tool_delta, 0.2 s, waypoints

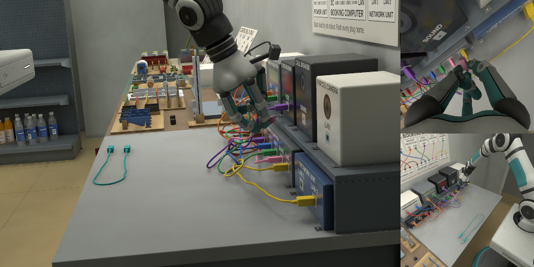R 106 237 1080, 43 90 4, -90 43 -7, 30, tips 0 28 100, 9 -2 147, 12 16 147, -12 17 147, -14 -6 150. Base. Camera 379, -2 23 97, 100 7 0

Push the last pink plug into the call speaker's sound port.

R491496511501501500501t500500500i490499495m501501500r499501500l510504495 B500500500
